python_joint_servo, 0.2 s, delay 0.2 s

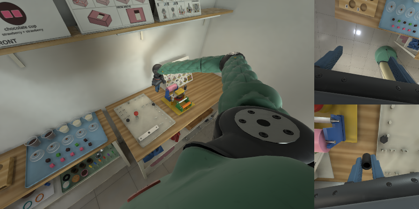R joints 74 65 -95 90 -97 70 9, 766 -549 161, 0 0 -100, -28 96 0, 21. L joints -7 108 12 105 109 -90 18, 625 635 594, 0 0 -100, 0 -100 0, 110. Torso joints 852. Base. Head -38 47. Camera 125 -48 830, 54 -42 -73, -61 -79 1
right.servo_j([1.283, 1.142, -1.650, 1.563, -1.701, 1.222, 0.162])
right.gripper.move(0.021)
left.servo_j([-0.120, 1.892, 0.215, 1.826, 1.901, -1.566, 0.308])
left.gripper.move(0.110)
torso.move(0.852)
base.move(0.000, 0.000, 0.000)
head.move(-0.656, 0.818)

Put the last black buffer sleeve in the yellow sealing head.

right.servo_j([1.302, 1.316, -1.620, 1.727, -1.692, 1.271, 0.161])
right.gripper.move(0.000)
left.servo_j([-0.124, 1.895, 0.216, 1.825, 1.902, -1.564, 0.308])
head.move(-0.654, 0.818)
